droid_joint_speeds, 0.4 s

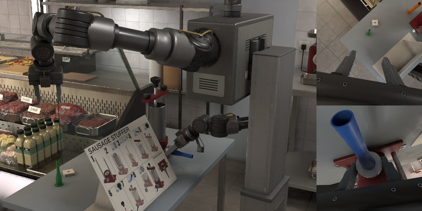R joints -19 9 -35 112 30 -45 1, 373 -131 56, 68 12 -72, -10 99 8, 54. L joints 121 61 -122 99 -62 18 -98, 548 414 413, 24 -28 -93, -76 -65 0, 60. Torso joints 934. Base. Camera -588 1459 842, 52 -80 -29, -84 -54 0

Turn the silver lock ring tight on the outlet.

[0.06, 0.51, 0.37, -0.18, -1.54, 0.88, 2.17, 0.57, 0.00, 0.00, 0.00, 0.01, 0.00, 0.00, 0.01, 0.46, 0.000, 0.000, 0.000, 0.000]
